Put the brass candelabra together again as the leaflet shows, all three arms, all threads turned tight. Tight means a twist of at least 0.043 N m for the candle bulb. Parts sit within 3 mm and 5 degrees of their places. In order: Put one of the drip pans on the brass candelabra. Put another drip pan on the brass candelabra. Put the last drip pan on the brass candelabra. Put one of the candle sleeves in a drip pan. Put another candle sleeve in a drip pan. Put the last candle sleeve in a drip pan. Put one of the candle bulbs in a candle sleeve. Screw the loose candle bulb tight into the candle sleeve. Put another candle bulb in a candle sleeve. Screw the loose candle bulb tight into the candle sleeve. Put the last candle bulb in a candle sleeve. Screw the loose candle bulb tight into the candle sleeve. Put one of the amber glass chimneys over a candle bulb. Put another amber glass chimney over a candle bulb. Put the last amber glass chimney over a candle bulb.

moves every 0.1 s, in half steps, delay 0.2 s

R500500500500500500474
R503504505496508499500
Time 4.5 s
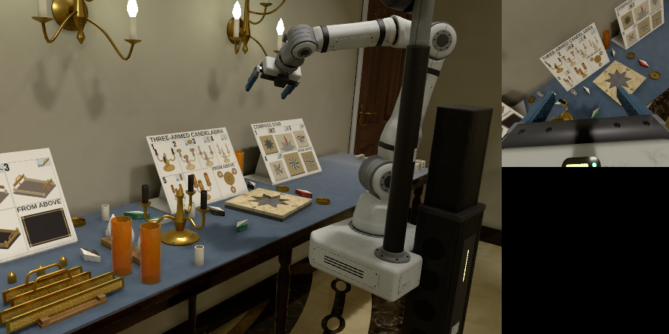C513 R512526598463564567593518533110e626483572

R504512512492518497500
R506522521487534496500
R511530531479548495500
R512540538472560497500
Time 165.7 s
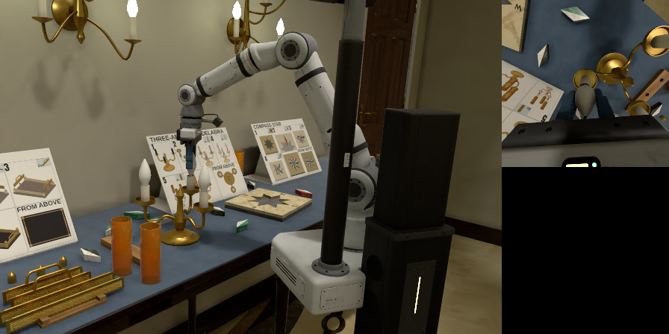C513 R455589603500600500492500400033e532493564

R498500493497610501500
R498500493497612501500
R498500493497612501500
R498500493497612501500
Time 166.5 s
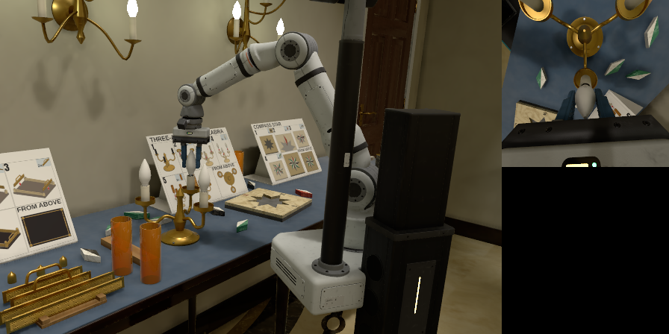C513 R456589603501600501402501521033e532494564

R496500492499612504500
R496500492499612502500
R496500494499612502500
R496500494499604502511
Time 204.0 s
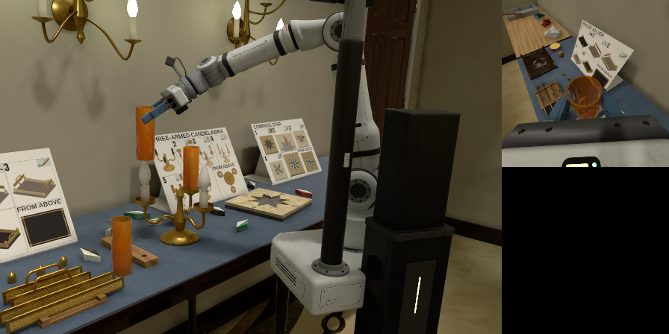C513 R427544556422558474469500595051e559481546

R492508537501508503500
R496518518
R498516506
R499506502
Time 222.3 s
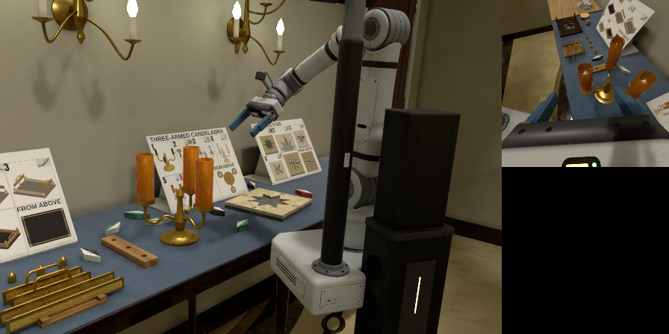C513 R495554578437562453441501580099e581480535

done
